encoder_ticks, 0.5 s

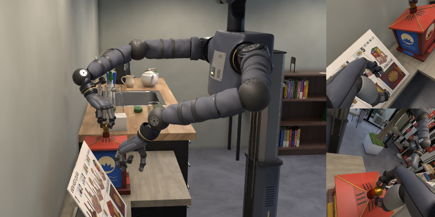R joints 91 13 -117 48 -30 80 72, 573 -59 269, -4 6 -100, -62 78 7, 25, tips 15 27 124, 24 67 125, 6 65 125, -10 40 66, -21 39 60. L joints 68 65 -91 103 74 -34 14, 521 252 203, -7 -12 -99, -87 50 0, 44, tips 15 -17 124, 23 -76 126, 6 -77 126, -10 -40 66, -22 -39 59. Torso joints 876. Base. Camera 771 1583 735, -25 -94 -23, -97 26 1
3079,2198,722,2597,1709,2957,2870,25,15,27,124,24,67,125,6,65,125,-10,40,66,-21,39,60,2819,2786,1013,3224,2895,1661,2211,44,15,-17,124,23,-76,126,6,-77,126,-10,-40,66,-22,-39,59,876,0,0,2048

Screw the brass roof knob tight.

3079,2196,722,2594,1705,2965,2864,6,16,40,120,23,59,123,6,59,123,-10,40,62,-20,39,55,2819,2787,1013,3225,2894,1662,2212,44,15,-17,124,23,-76,126,6,-76,126,-10,-41,65,-21,-39,60,876,0,0,2048
